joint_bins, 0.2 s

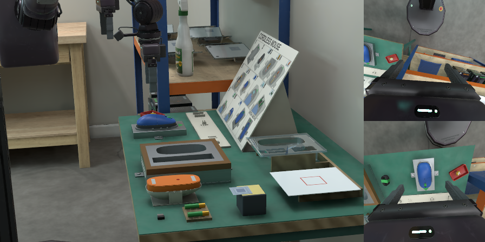R joints -11 118 11 125 -73 22 142, 369 -357 152, 0 0 -100, 14 99 0, 110. L joints 153 16 -111 125 -50 48 -155, 308 6 258, 0 0 -100, 0 100 0, 110. Torso joints 715. Base. Camera -26 -2043 535, 27 92 -28, 96 -28 -3

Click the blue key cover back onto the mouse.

done
